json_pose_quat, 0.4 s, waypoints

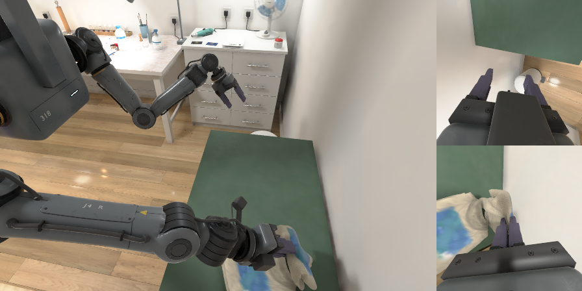R 819 -277 178, 75 30 -59, 54 22 81, 7. L 616 358 159, 58 -7 -81, -80 11 -59, 69. Base. Camera 708 -520 715, -14 71 -69, 98 19 -1
{"right": {"position": [0.819, -0.277, 0.178], "rotation": [0.254, 0.498, 0.738, 0.377], "gripper": 0.007}, "left": {"position": [0.616, 0.358, 0.159], "rotation": [0.204, -0.628, 0.715, -0.231], "gripper": 0.069}, "base": [0.000, 0.000, 0.000]}

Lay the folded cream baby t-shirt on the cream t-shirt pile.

{"right": {"position": [0.743, -0.308, 0.111], "rotation": [0.289, 0.478, 0.708, 0.432], "gripper": 0.006}}
